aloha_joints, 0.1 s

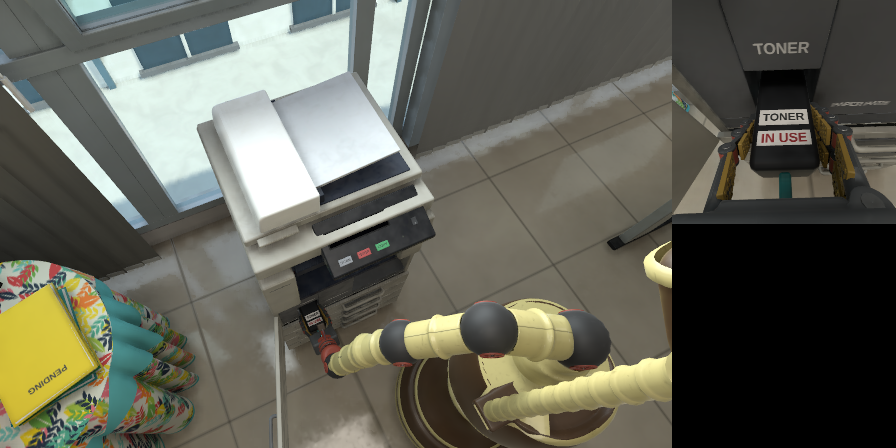R joints -63 74 52 38 -105 49 -20, 498 473 35, 82 -1 -58, 0 -100 1, 69. Torso joints 225. Camera 80 583 1635, 41 -20 -89, -42 -91 1
[-1.100, 1.290, 0.901, 0.667, -1.825, 0.855, -0.348, 0.53, 0.225]

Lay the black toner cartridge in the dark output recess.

[-1.104, 1.287, 0.901, 0.670, -1.821, 0.856, -0.349, 0.45, 0.225]
